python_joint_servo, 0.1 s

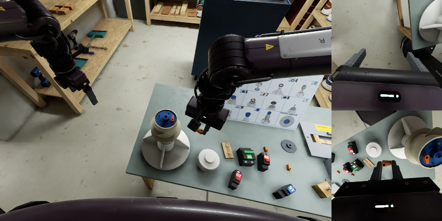R joints 117 32 -114 122 -71 14 25, 386 -100 1006, 0 0 -100, 46 89 0, 25. L joints 129 50 -139 96 -71 22 100, 502 340 1022, 0 0 -100, -50 -87 0, 110. Torso joints 763. Base. Camera 128 5 1464, 58 3 -81, 5 -100 0
right.servo_j([2.036, 0.553, -1.982, 2.129, -1.233, 0.247, 0.444])
right.gripper.move(0.025)
left.servo_j([2.258, 0.876, -2.418, 1.681, -1.235, 0.381, 1.737])
left.gripper.move(0.110)
torso.move(0.763)
base.move(0.000, 0.000, 0.000)

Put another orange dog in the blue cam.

right.servo_j([2.092, 0.389, -1.939, 1.994, -1.226, 0.369, 0.345])
right.gripper.move(0.000)
left.servo_j([2.258, 0.876, -2.418, 1.680, -1.235, 0.382, 1.736])
